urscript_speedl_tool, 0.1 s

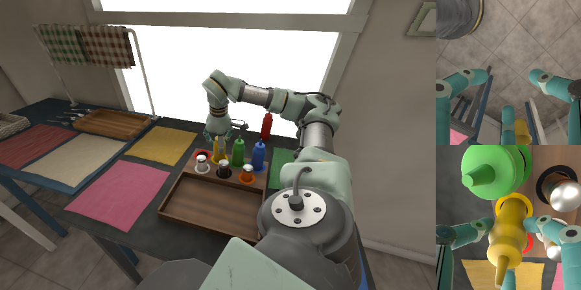R 7 420 538, 2 99 14, -80 10 -59, 40, tips 0 -28 146, 25 15 146, -24 14 147. L -496 330 -106, 0 100 0, -57 0 -82, 58, tips 0 37 146, 32 -19 147, -32 -19 147. Base. Head -55 38. Camera 529, 0 62 79, 100 0 0

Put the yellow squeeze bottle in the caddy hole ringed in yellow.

speedl(in_tool([0.000, 0.000, 0.000, 0.00, 0.00, 0.00]), a=5) # right
rq_move(174) # right
set_thumb([0.000, -0.015, 0.001]) # right
set_index([0.022, 0.007, -0.001]) # right
set_middle([-0.019, 0.017, -0.002]) # right
speedl(in_tool([0.000, 0.000, 0.000, 0.00, 0.00, 0.00]), a=5) # left
rq_move(152) # left
set_thumb([0.000, 0.000, 0.000]) # left
set_index([0.000, 0.000, 0.000]) # left
set_middle([0.000, 0.000, 0.000]) # left
set_base([0.000, 0.000, 0.00])
set_head([0.00, 0.00])
